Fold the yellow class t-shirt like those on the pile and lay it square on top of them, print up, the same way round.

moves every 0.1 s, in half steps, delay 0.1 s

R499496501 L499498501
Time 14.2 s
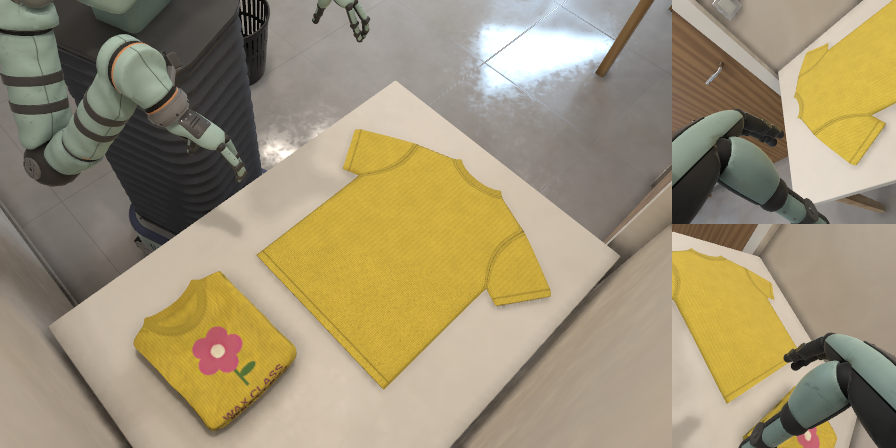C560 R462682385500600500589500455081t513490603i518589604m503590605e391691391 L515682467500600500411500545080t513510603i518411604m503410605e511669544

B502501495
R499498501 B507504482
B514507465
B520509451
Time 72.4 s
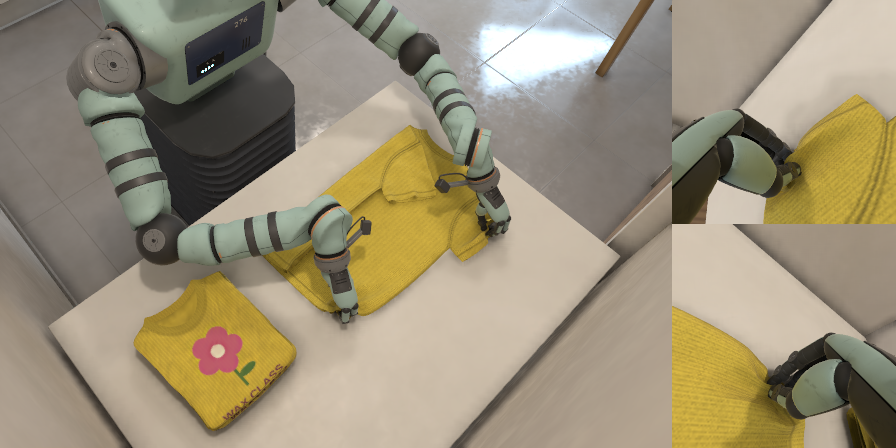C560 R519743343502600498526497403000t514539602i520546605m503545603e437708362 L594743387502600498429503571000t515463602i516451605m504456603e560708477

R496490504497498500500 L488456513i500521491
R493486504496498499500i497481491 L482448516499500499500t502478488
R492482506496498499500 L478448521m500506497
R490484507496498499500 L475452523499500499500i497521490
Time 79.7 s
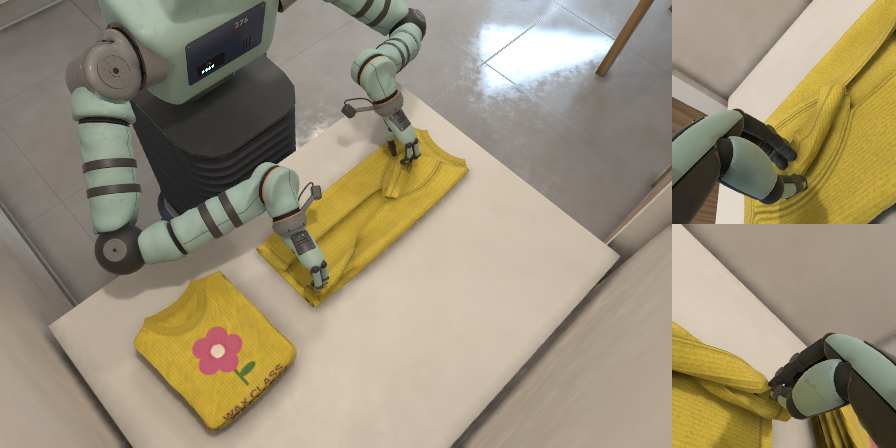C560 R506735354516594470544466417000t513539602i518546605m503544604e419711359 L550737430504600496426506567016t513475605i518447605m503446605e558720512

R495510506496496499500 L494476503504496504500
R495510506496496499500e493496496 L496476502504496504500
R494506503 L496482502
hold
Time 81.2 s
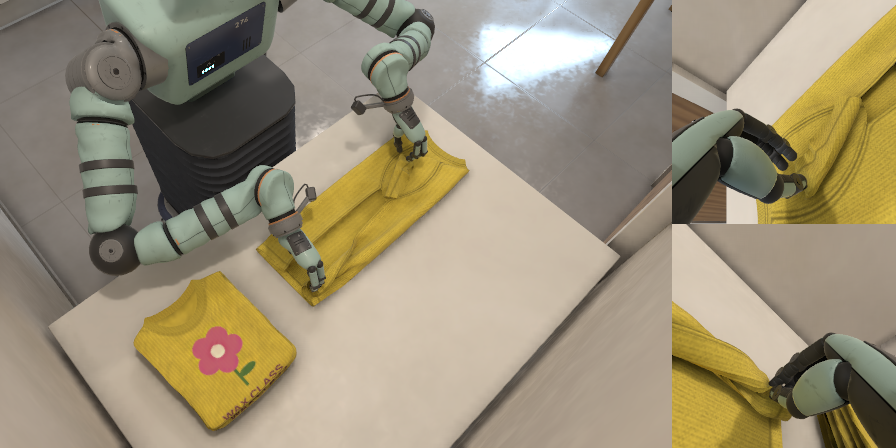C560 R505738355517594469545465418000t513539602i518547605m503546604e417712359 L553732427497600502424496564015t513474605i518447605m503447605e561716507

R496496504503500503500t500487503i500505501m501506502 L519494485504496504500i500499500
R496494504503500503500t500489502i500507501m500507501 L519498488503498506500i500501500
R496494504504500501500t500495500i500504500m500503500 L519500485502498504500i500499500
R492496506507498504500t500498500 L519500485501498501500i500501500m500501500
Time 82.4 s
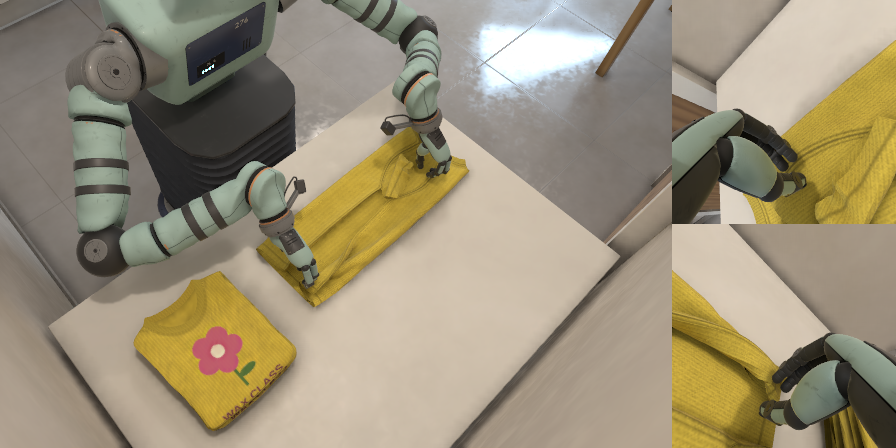C560 R499737359507599490555487417020t513523605i517556605m504555605e413708357 L564735419488599508421486560012t513473605i518448605m503448605e562714499

R497482503509494505500 L499508501
R497480503507494507500 L497510500
R497478503506496505500 L499510501
R499476501507496504500 L499510501
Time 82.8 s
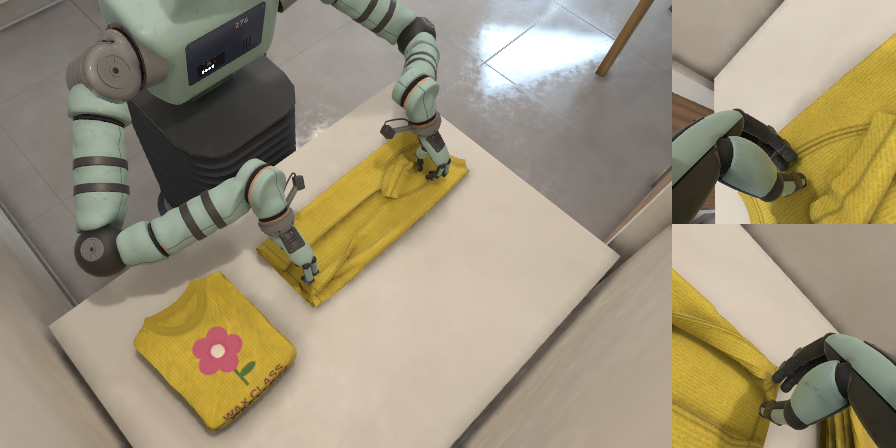C560 R499734360503600496558495419020t513523605i517556605m504555605e414705355 L564737419488599508421486559012t513473605i518448605m503448605e561715499

R497476500507496504500 L497510503
R497484500504498504500
hold
L497498500
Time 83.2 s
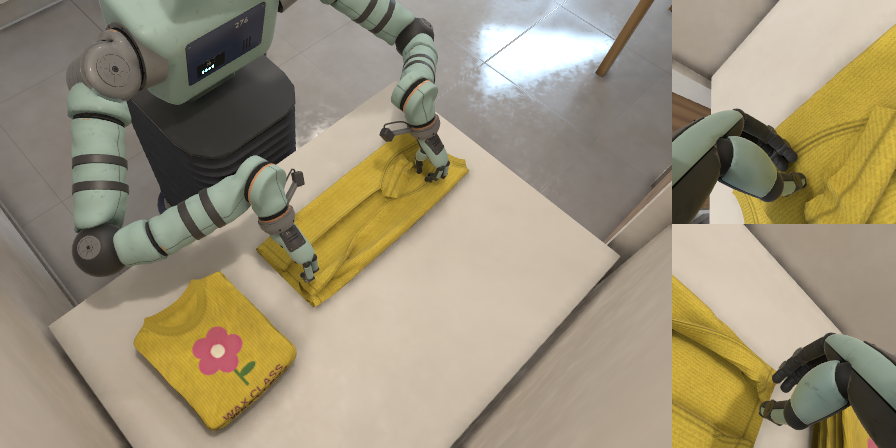C560 R498730359500600500560500420020t513523605i517556605m504555605e415702354 L564739420488599508421486559012t513473605i518448605m503448605e561717500

hold
hold
R510496504500488500500t500501500i500499500m500499500
R520496508501476501500t500502500
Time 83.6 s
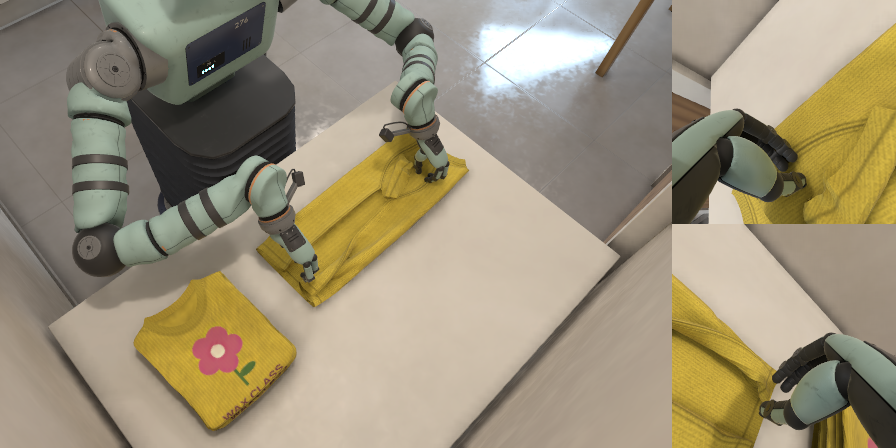C560 R499730360500600500561500421020t513523605i517556605m504555605e415702354 L564739419488599508421486559012t513473605i518448605m503448605e560717500

R523498508503470503500
R523498505503470503500i500499500m500499500
R524498506503472503500
R523498508501472501500t500501500i500499500m500499500
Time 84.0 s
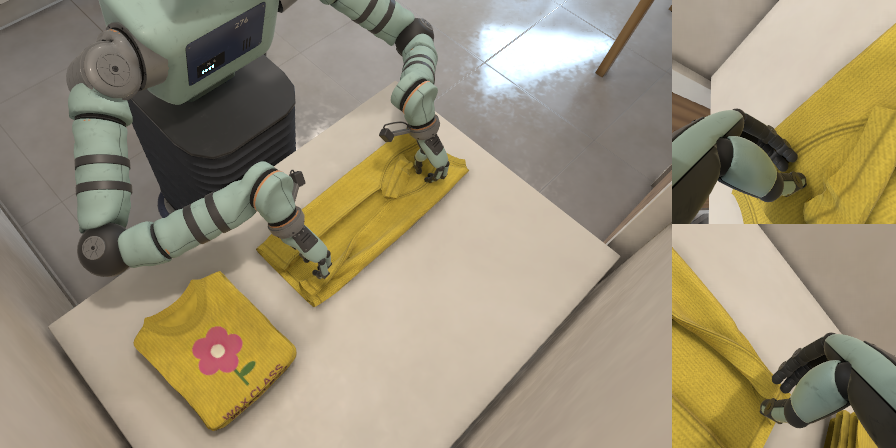C560 R504730361497600502577503436017t513524605i517555605m504554605e416703354 L564739419488599508421486559012t513473605i518448605m503448605e560717500

R523498508501470501500
R524498506502470504500i500499500m500499500
R524500506502472504500
R523500508501472501500t500501500i500499500
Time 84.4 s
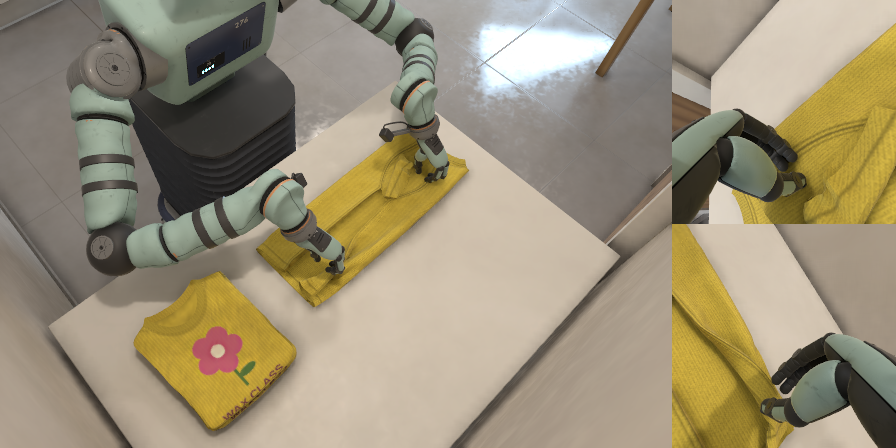C560 R510731362494600502589506455016t513525605i517554605m504553605e420703355 L564739419488599508421486559012t513473605i518448605m503448605e560717500

R523500508501472501500
R524500506503472503500i500501500 L499496501
R526502508503472503500i500499500m500499500
R529506510500472503500t500501500i500501500m499500500
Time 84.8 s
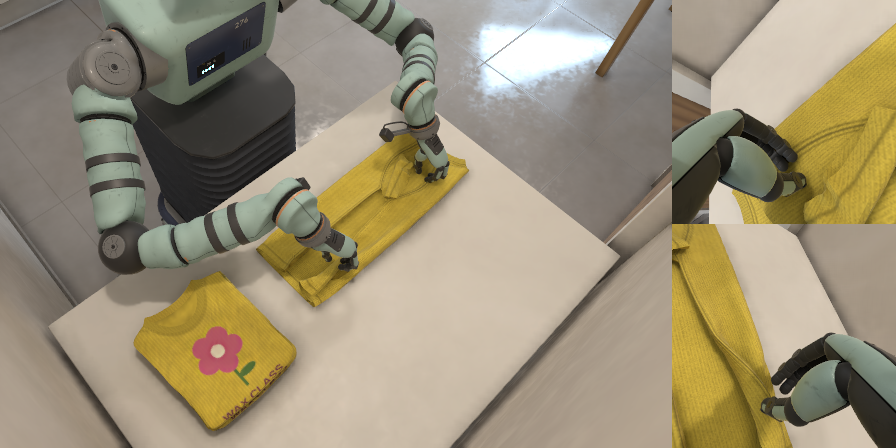C560 R515732363492600502596509475015t513526605i517553605m504553605e425703356 L564739419488599508421486559012t513473605i518448605m503448605e560717500

R530508509499472504500i500498500m500499500
R530510509500474503500
R523512508500474503500
R514512505500474503500
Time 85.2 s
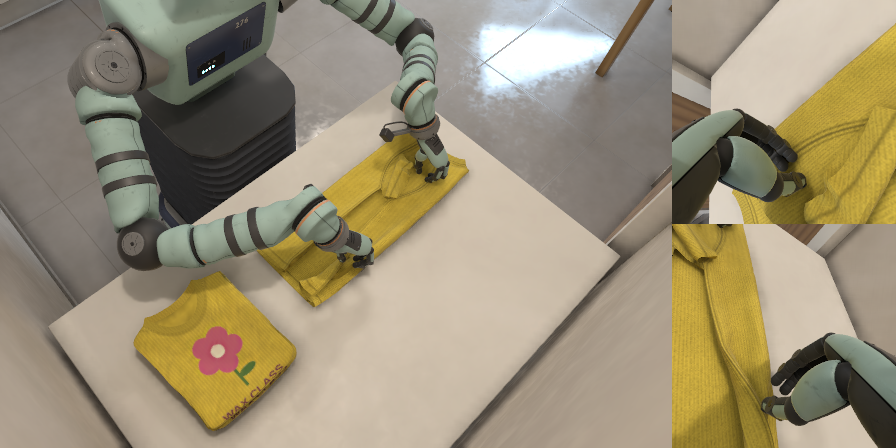C560 R522734365488599500599512496013t513527605i517552605m504552605e432703358 L564739419488599508421486559012t513473605i518448605m503448605e560717500

R507510504500484503500
R501510501
R499510501
R496508502
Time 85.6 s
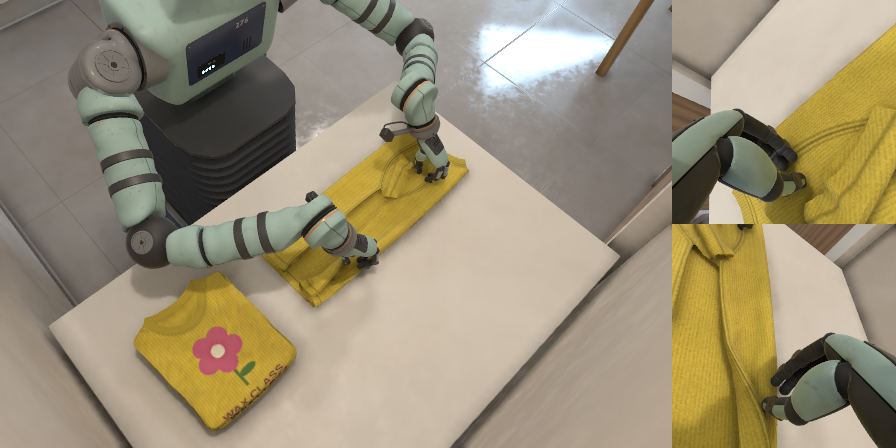C560 R524737365486599499599514505012t513527605i517552605m504552605e435704359 L564739419488599508421486559012t513473605i518448605m503448605e560717500

R496508502
R499508501
R499504501
hold
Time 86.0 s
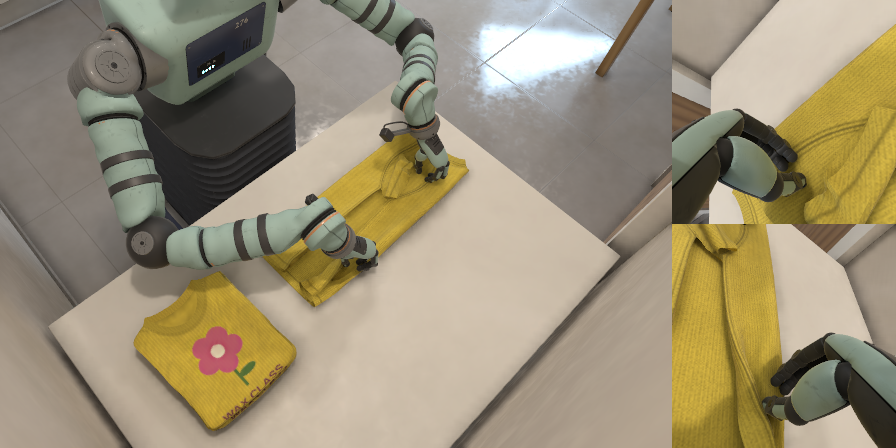C560 R524740365486599499599514505012t513527605i517551605m504552605e434706359 L564739419488599508421486559012t513473605i518448605m503448605e560717500

hold
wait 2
R499500501 L499500501
R499502501 L499504501
R497502500 L499506501
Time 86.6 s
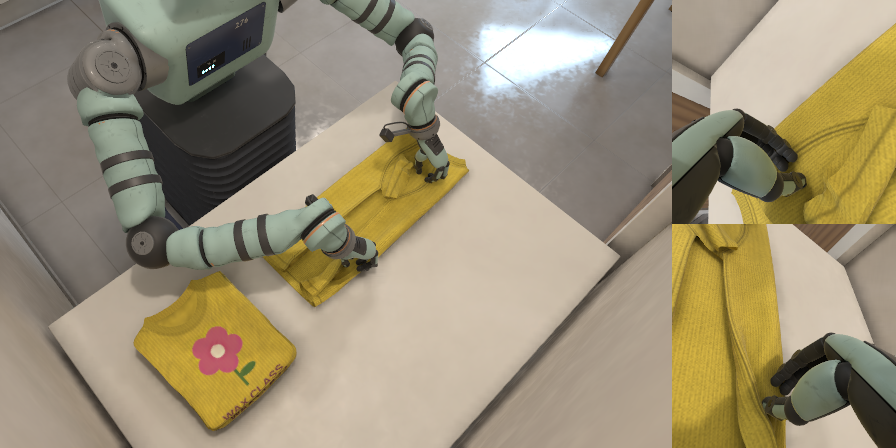C560 R524740365487599499599513505012t513527605i517551605m504552605e434706360 L564740419488599508421486559012t513473605i518448605m503448605e560717500

L499504501
hold
L496500502
R499498501
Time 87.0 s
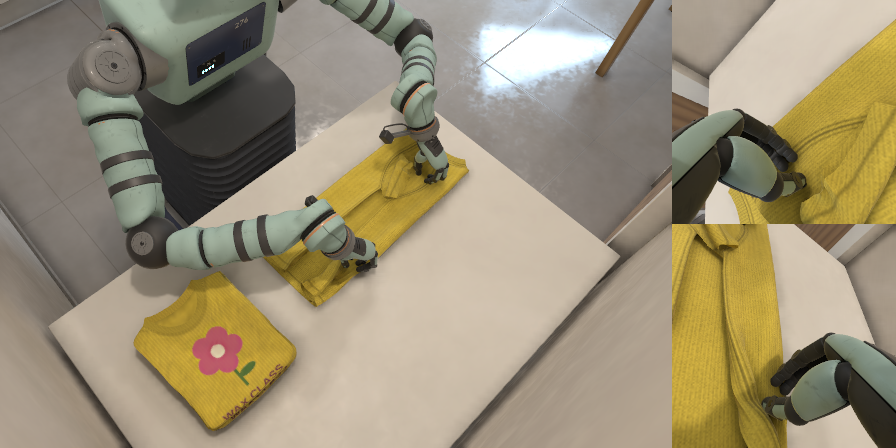C560 R523741365487599499599513505012t513527605i517551605m504552605e434706360 L564741420488599508421486559012t513473605i518448605m503448605e560718501

hold
R497500500501500499500t500498500i500503500m500502500 Lt500503500i500497500m500497500
R494500500501500496500 L494500503498500496500m500496500
R492500500500500494500t500495500i500505500m500504500 L493500504497502494500t500505500i500494500m500493500
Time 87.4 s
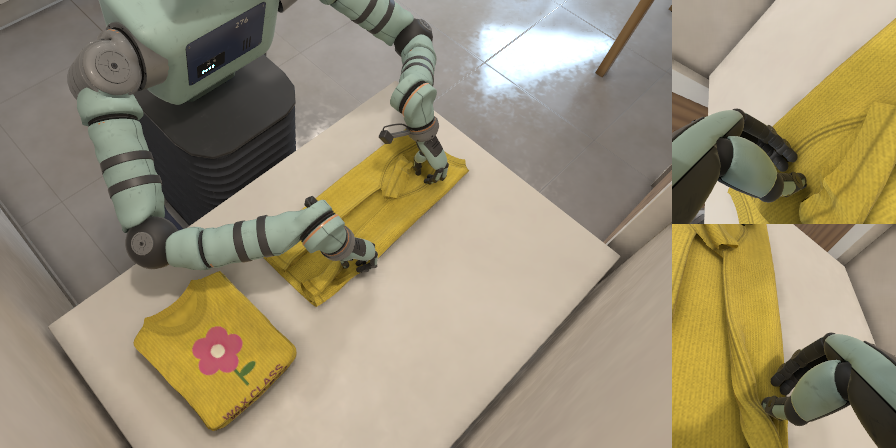C560 R523741365487599500599513505014t513526605i517552605m504553605e434706360 L564741420489599508421486559013t513474605i518448605m503448605e560718501

R490500502500500494500i500505500 L493498504i500494501
R492498500500500494500t500495500i501506500m500504500 L492498506497500497500t500505500i500492501m500492501
R493498502t500496500i501506501m500504500 L495500506i500493501m500493501
R493498502500500497500t500496500i501506501m500505500 L495500506500500497500t500505500i500492500m500492500
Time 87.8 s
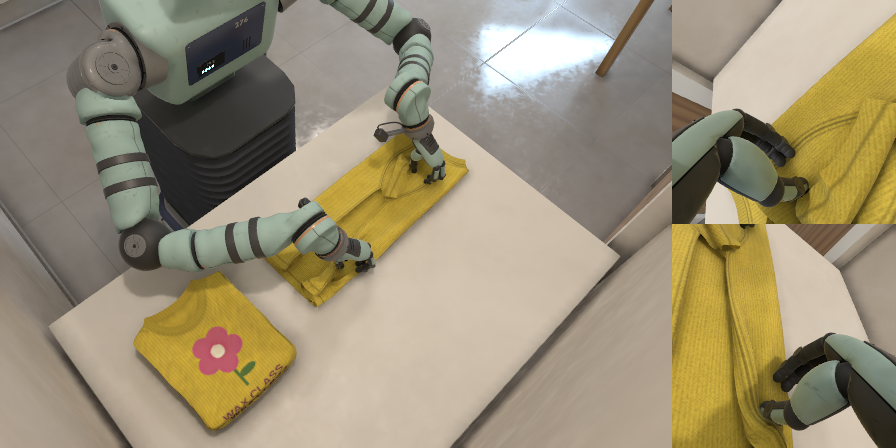C560 R522742365491600500599509505023t513522605i518558605m504557605e431708360 L562741421492600506421490560024t513479605i518442605m503441605e559719502

R493500499500500497500t500496500i500506500m500504500 L493500504500500497500i500493500m500493500
R493500499500500497500t500495500i500506500m500504500 L494500503t500505500i500492500m500493500
R493500502t500495500i500507500m500504500 L496500504499500499500t500504500i500493500m500494500
R493500502500500497500t500495500i500506500m500504500 L495500506t500506500i500491499m500493500
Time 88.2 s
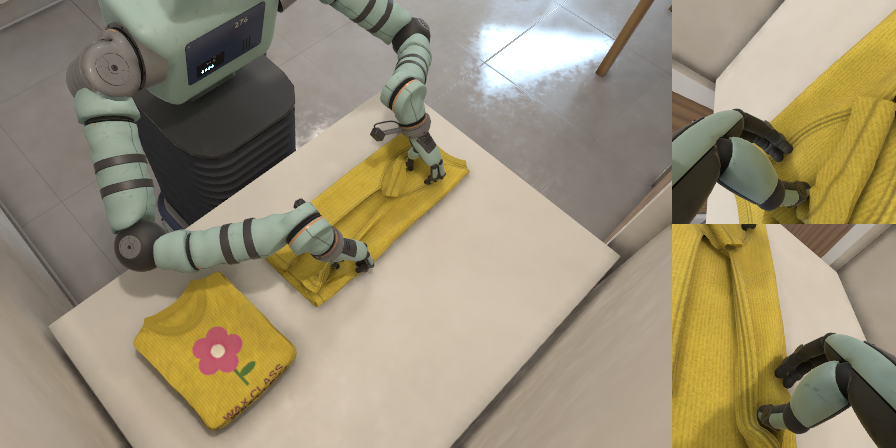C560 R520742365493600500600507505033t513518605i518564605m504562605e428709359 L561741421494600505421492560035t512483604i518435605m503435605e559719503

R493500502t500494500i500507500m500504500 L495500506m500494500
R494500500t500494500i500507500m500504500 L496500504500500500500t500506500i500492499m500493500
R494500500501500499500t500495500i500508500m500504500 L496500504499500499500i500494500m500495501
R493500502t500496500i500507500m500504500 L493500504t500505500i500493500m500494501
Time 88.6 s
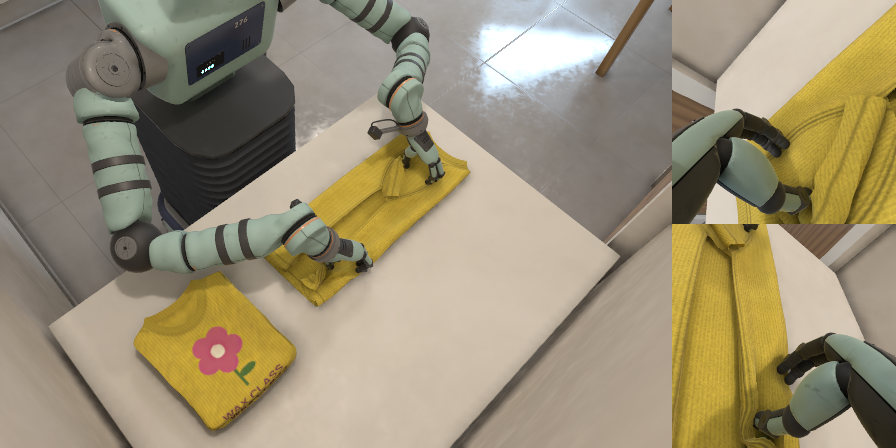C560 R519742365495600500600505505044t513511605i518569605m503567605e427710359 L560741422495600504421493561048t512489604i518428604m503428604e559719504

R492500500t500496500i499507500m500504500 L493500504m500495501
R493500499499500499500t500495500i500507499m500505500 L496500504499500499500t500505500i500494500m500494500
R494502500i500506499m500505500 L496500504
R493500502t500495500i500506499m500506500 L493500504t500506500i500494500m500494500
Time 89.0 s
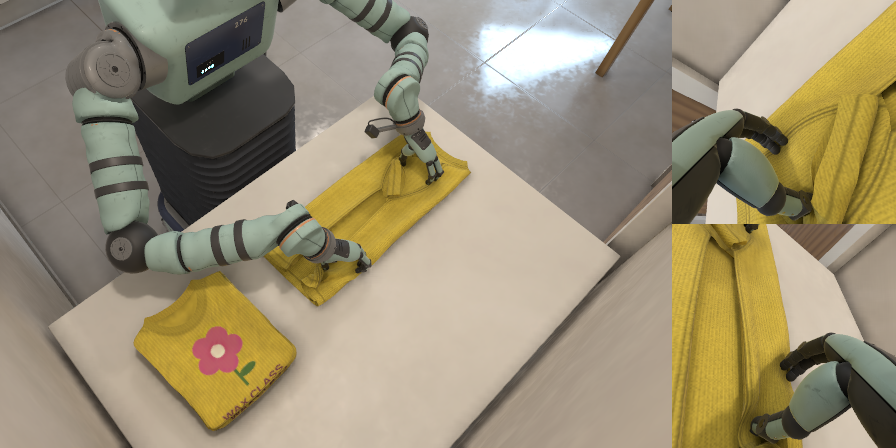C560 R518742365496600500600504505055t513507605i517577605m503572605e425710359 L559741423496600503421495561057t512493605i518423605m503423605e558720505

R493500502501500499500t500495500m500506500 L493500504
R494500500t500493500i500505500m500507500 L495500506500500500500t500506500i501495500m500494500
R494502500t500493499i500504500m500506499 L495502506
R493502502t500491499i500505500m500508499 L496502504500500500500t500505500i501495500m501494500
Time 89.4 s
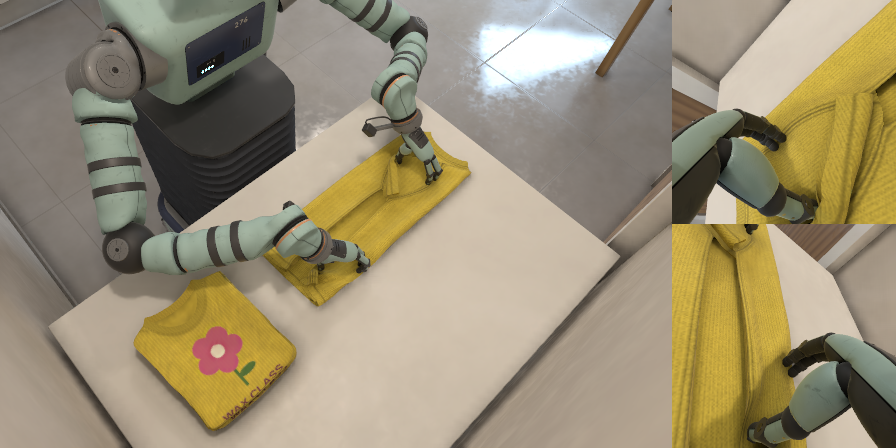C560 R517742365497600500600503505067t513501605i517582604m503579605e423711359 L558741424496600503421496561068t512499605i518417605m503418605e558720506

R492500500500500500500t500492499 L494500503
R493500499t501491499i501504500m500508500 L494500503500500500500t500505500i500495500m500494501
R494500500 L496502504
R493500502499500499500t500498500i501503500m500506501 L495502506500500500500t501505499i500496499m500495500
